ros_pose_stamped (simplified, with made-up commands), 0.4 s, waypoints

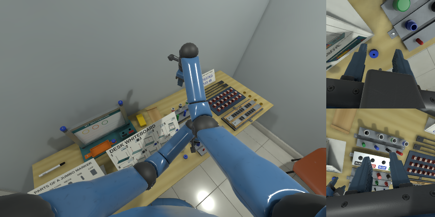R 718 -107 395, 29 0 -96, 84 -48 26, 33. L 475 -163 109, 7 -7 -100, -20 -98 5, 48. Base. Head 0 52. Camera 106 0 918, 62 0 -78, 0 -100 0
right_pose: {position: {x: 0.7182, y: -0.1073, z: 0.3950}, orientation: {x: 0.850, y: 0.506, z: 0.129, w: 0.074}}
right_gripper: {position: 0.0325}
left_pose: {position: {x: 0.4749, y: -0.1629, z: 0.1088}, orientation: {x: 0.994, y: -0.101, z: 0.037, w: 0.031}}
left_gripper: {position: 0.0482}
base: {forward: 0.0000, left: 0.0000, turn_left: 0.000}
head: {pan: -0.001, tilt: 0.900}

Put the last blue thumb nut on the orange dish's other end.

right_pose: {position: {x: 0.7182, y: -0.1072, z: 0.3950}, orientation: {x: 0.850, y: 0.506, z: 0.129, w: 0.074}}
left_pose: {position: {x: 0.4251, y: -0.1479, z: 0.0936}, orientation: {x: 0.996, y: -0.093, z: 0.000, w: 0.000}}
base: {forward: 0.0000, left: 0.0001, turn_left: 0.000}
head: {pan: 0.000, tilt: 0.902}
